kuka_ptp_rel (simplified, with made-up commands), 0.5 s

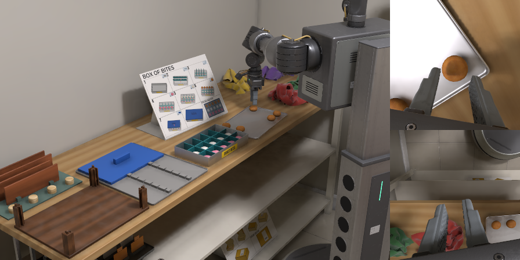R joints 139 42 -122 137 -67 26 142, 381 -279 317, 1 0 -100, -62 78 0, 20. L joints 87 -10 -121 39 -67 21 35, 633 45 56, 0 0 -100, 94 -33 0, 37. Torso joints 761. Camera -1438 1388 991, 82 -41 -41, -45 -89 -1

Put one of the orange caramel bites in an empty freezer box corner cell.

R: PTP_REL {A1 0.03, A2 -0.03, A3 0.04, A4 0.07, A5 0.02, A6 0.01, A7 0.11}
L: PTP_REL {A1 -3.08, A2 -1.55, A3 -2.35, A4 -4.38, A5 1.99, A6 1.03, A7 -1.29}
L: GRIP(48.4)
